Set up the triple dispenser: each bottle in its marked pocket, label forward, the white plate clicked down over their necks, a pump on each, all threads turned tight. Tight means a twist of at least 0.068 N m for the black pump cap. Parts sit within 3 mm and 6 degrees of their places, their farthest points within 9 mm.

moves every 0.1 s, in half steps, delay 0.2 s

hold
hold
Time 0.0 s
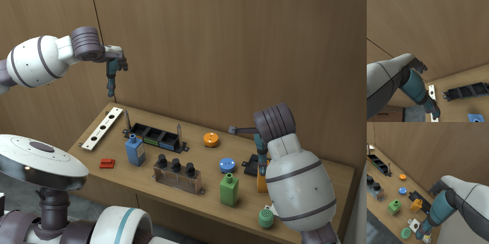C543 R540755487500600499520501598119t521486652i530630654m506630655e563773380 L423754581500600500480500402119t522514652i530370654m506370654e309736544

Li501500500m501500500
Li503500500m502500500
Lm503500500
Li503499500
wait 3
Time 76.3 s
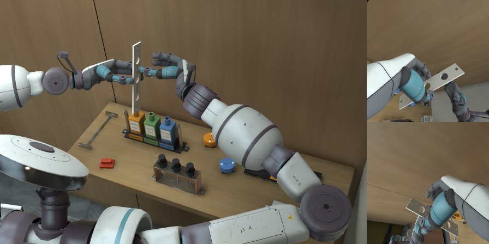C543 R459724557409499542541526588068t521514654i534602655m509602655e566742422 L442737560590500457459474413037t522472653i534415655m509415654e275729524

R483506510
R487504506
R495502504
Lt500479495
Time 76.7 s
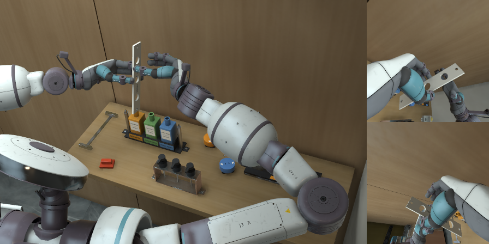C543 R455725559410499543541527587068t521514654i534602655m509602655e565740427 L442737560590500457459474413037t522472653i534415655m509415654e275729524

hold
hold
hold
R494500501
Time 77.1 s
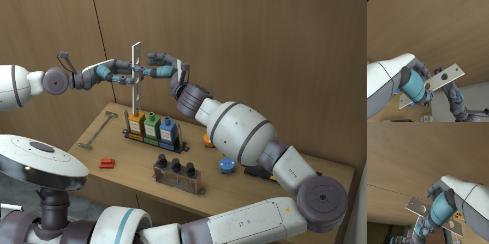C543 R455725559410499543541527587068t521514654i534602655m509602655e565740428 L442737560590500457459474413037t521472653i534415655m509414655e275729524

R486502504
R482502509498500501500
R480502509
R482500509
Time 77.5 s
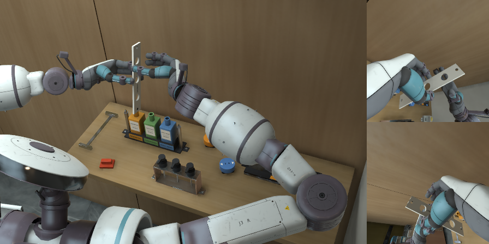C543 R453725560410499543541527587068t521514654i534602655m509602655e565740429 L442737560590500457459474413037t521472653i534415655m509414655e275729524

R486500504
hold
R498500501499500498500
R500500500 Lt503479495
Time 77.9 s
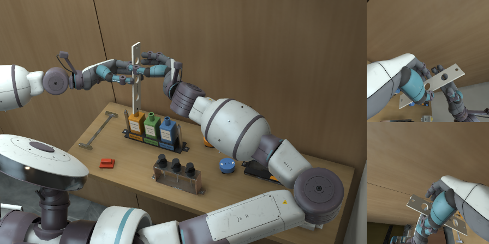C543 R449725561410499543541528587068t521514654i534602655m509602655e564739433 L442737560590500457459474413037t521472653i534415655m509414655e275729524

hold
hold
hold
Rt500503500i500496500m500496500
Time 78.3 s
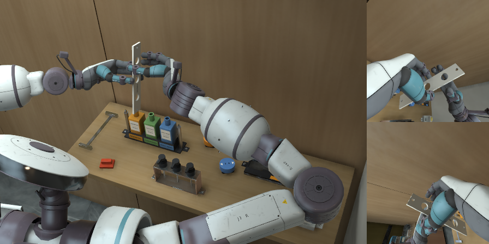C543 R449726562410500543541528587068t521514654i534602655m509602655e564738433 L442737560590500457459474413037t521472653i534415655m509415655e275729524

Rt500504500i500495500m500495500
Rt500504500i500495500m500495500
Rt500504500i500495500m500495500
Rt500504500i500495500m500495500
Rt500504500i500495500m500495500
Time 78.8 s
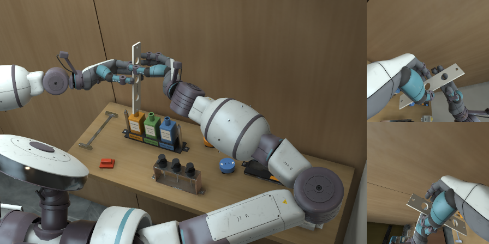C543 R449725561410499543541528587059t522517654i534597655m509597655e564738433 L442737560590500457459474413037t521472653i534415655m509415655e275729524

Rt500504500i500495500m500495500
Rt500504500i500495500m500495500
Rt500505500i500495500m500495500
Rt500505500i500495500m500495500
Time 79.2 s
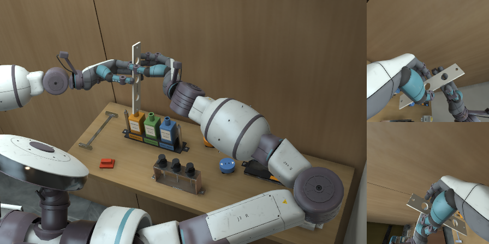C543 R449725561410499543541528587048t522522654i534591655m509591655e564738433 L442737560590500457459474413037t521472653i534415655m509415655e275729524

Rt500505500i500495500m500495500
Rt499500500i500495500m500499500
Rt500509498i500497499m500496498
Rt501518496i499493498m499493497
Rt502526494i499490497m499489496
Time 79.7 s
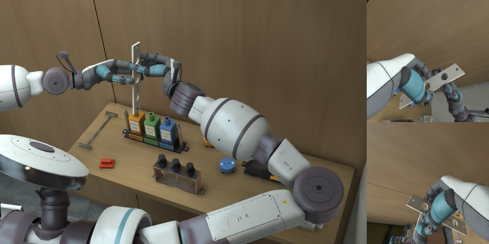C543 R449725562410499543541528587040t522525654i534586655m509586655e564738433 L442737560590500457459474413037t521473653i534415655m509415655e275729524

Rt502524494
Rt502524494i499488497m500488496
hold
Ri498488497
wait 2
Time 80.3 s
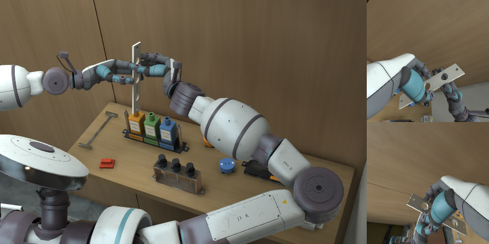C543 R449725561410499543541528587037t522528653i534585654m509586654e564738433 L442737560590500457459474413037t521473653i534415655m509415655e275729524

Lt501489498i500505499m500505498
Lt499500500i500501500m500501500
Lt500501500i500499500m500499500
hold
Lt500500499i500499500m500499500
Lt500501500i500499500m500499500
Lt500504500i500495500m500495500
Lt500508500i500489499m500489499
Lt500510500i500488500m500488500
Lt500506500
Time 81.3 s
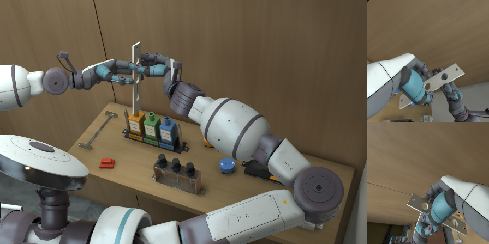C543 R449725561410499543541528587037t522528653i533585654m509586654e564738433 L442737560590500457459474413044t521476653i534412655m509412655e275729524

hold
Lm500499500
hold
hold
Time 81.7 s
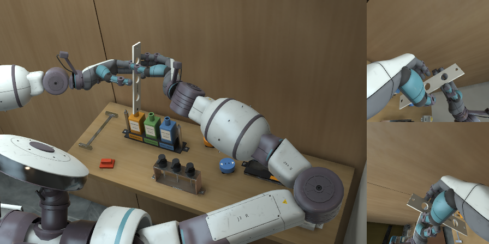C543 R449725561410500543541528587037t522528653i533585654m509586654e564738433 L442737560590500457459474413064t521484653i534400655m509400655e275729524

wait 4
L495500503
L486500507
L471500514
L453498522
L439500529
L431500533501500502500e458548476
